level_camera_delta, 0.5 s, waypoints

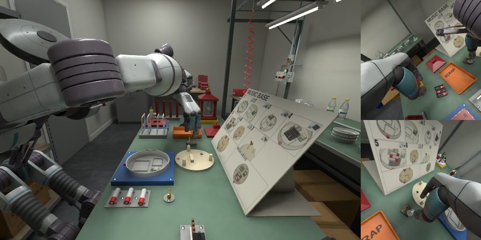R 48 269 668, 0 100 4, 43 4 -90, 26, tips 21 26 154, 22 90 154, 9 55 92. L 17 149 951, 0 100 0, -98 0 17, 9, tips 21 -37 153, 24 -79 155, 8 -54 93. Camera 346, 0 31 95, 100 -1 0

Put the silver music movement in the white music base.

R519518531501516502500t500499500i499500500m500499501 L499499500500500500499t500500500i499499500m500500499
